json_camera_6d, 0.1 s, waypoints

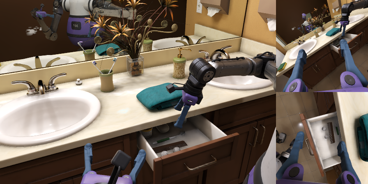R 158 93 942, -30 80 52, 13 -50 85, 100. L -50 134 520, 5 -38 92, 99 11 -1, 100. Camera 1391, -3 -89 -45
{"right": {"position": [0.158, 0.093, 0.942], "rotation": [-0.944, -0.326, -0.049, 0.130, -0.505, 0.854], "gripper": 0.100}, "left": {"position": [-0.050, 0.134, 0.520], "rotation": [0.102, -0.918, -0.383, 0.993, 0.114, -0.009], "gripper": 0.100}}

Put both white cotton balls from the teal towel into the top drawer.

{"done": true}
